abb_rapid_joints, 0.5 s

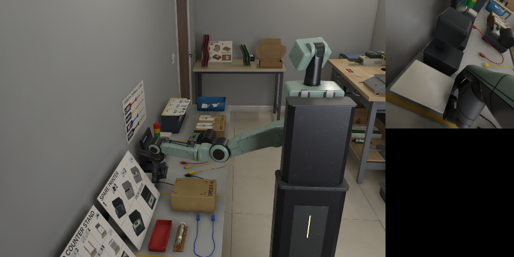R joints -77 58 36 -16 -88 87, 272 721 31, -34 12 -93, 93 -12 -35, 6, tips 19 37 128, 24 70 132, 8 54 75, -14 52 67. Torso joints 576. Base. Camera -1290 318 1059, 91 11 -40, 10 -99 -3
MoveAbsJ [-77.5,57.7,35.6,-15.9,-88.3,86.8], vmax, fine, tool0;
g_MoveTo 6.1;
Set_thumb [19.1,37.0,128.4];
Set_index [24.3,70.3,131.6];
Set_middle [8.3,54.1,75.5];
Set_ring [-13.6,52.2,67.2];
Set_torso [576.5];
Set_base [0.0,0.0,0.0];

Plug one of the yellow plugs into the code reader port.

MoveAbsJ [-77.2,52.4,46.2,-15.9,-93.4,85.1], vmax, fine, tool0;
g_MoveTo 3.4;
Set_thumb [21.5,40.6,128.4];
Set_index [23.3,73.0,130.3];
Set_middle [8.3,52.7,87.5];
Set_ring [-13.5,48.9,78.4];
